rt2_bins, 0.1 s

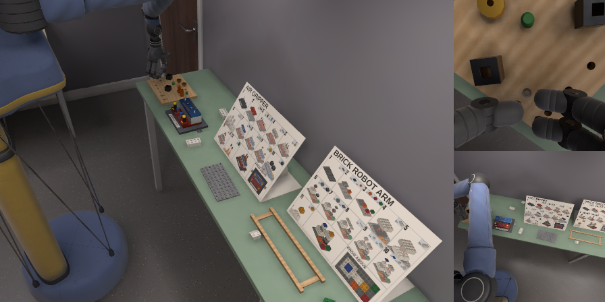R 749 144 46, -1 -1 -100, -95 -32 1, 8, tips 0 -17 158, 15 14 159, -15 14 159. Base. Camera -207 -1364 1004, 54 54 -65, 73 -69 4

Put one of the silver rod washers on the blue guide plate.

0 128 128 127 128 127 127 239 128 128 128 128 128 128 128 128 128 128 128 128
